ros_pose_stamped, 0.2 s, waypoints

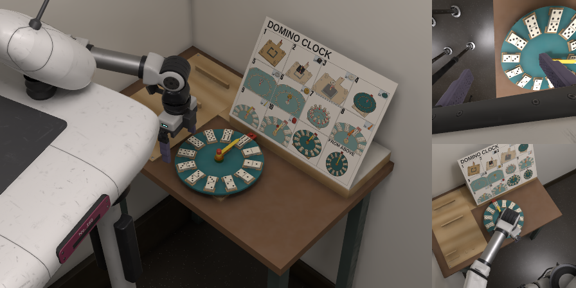R 552 -28 153, 0 0 -100, 100 -2 0, 110. Base. Camera -527 -735 1422, 62 35 -70, 47 -88 -2
pose: {position: {x: 0.5518, y: -0.0280, z: 0.1533}, orientation: {x: -0.715, y: -0.699, z: -0.001, w: 0.002}}
gripper: {position: 0.1096}
base: {forward: 0.0000, left: 0.0000, turn_left: 0.000}

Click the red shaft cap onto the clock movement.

finished: true
